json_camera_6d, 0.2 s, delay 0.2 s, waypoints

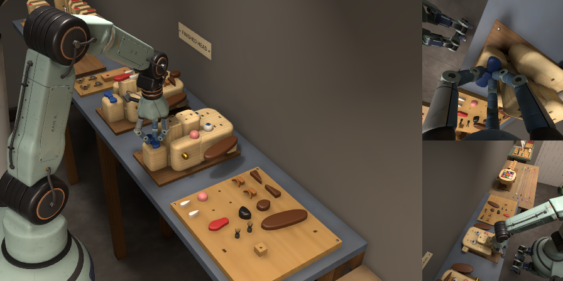R -168 -9 1464, -2 80 60, 84 -32 45, 9, tips 0 -24 146, 5 3 146, -6 3 146. Base. Camera 957, 2 -80 -59
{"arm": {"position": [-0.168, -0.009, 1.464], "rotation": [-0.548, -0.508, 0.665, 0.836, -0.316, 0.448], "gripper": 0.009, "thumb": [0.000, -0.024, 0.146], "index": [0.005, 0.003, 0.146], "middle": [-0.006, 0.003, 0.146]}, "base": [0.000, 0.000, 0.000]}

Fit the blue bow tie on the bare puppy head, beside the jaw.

{"arm": {"position": [-0.168, -0.005, 1.465], "rotation": [-0.548, -0.508, 0.665, 0.836, -0.317, 0.447], "gripper": 0.000, "thumb": [0.000, -0.015, 0.142], "index": [-0.008, -0.005, 0.137], "middle": [0.007, -0.004, 0.138]}, "base": [0.000, 0.000, 0.000]}
